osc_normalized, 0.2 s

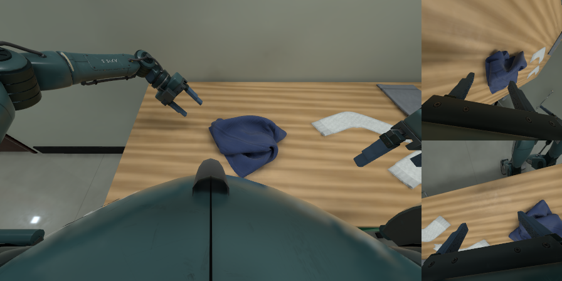R 259 -368 1049, 0 0 -100, 0 100 0, 110. L 555 74 919, -13 -66 -74, 3 -75 67, 75. Base. Head 0 54. Camera 102 0 1337, 58 0 -81, 0 -100 0

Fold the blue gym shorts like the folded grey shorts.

[0.000, 0.000, 0.000, 0.000, 0.000, 0.000, -1.00, -0.005, -0.060, -0.025, 0.025, 0.146, 0.106, -0.30, 0.000, 0.000, 0.000, 0.000, 0.000]
